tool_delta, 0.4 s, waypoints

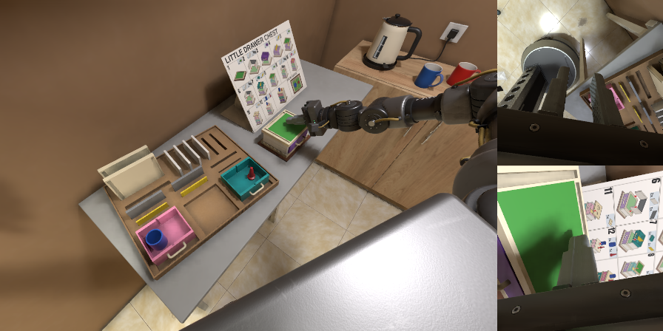R 150 538 617, -72 50 49, -41 -87 27, 0. L -496 296 80, 0 100 0, 9 0 100, 26. Base. Camera 643, 0 79 61, 100 0 0

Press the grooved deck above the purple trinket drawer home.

R506487511504501500500 L500500500 B500500500
